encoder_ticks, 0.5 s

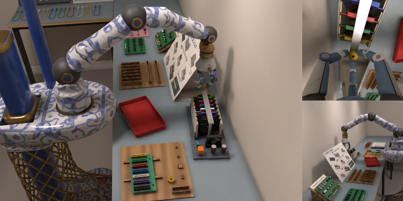R joints -8 51 2 67 -2 62 -147, 639 91 143, 0 0 -100, -92 40 0, 23, tips 0 -19 145, 17 11 146, -16 10 146. Torso joints 574. Base. Camera 320 -1063 1003, 5 78 -63, 100 -9 -3
1961,2624,2072,2815,2027,2755,378,23,0,-19,145,17,11,146,-16,10,146,574,0,0,2048

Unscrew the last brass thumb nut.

1893,2625,1948,2817,2137,2755,956,24,0,-20,145,17,10,146,-17,10,145,574,0,0,2048
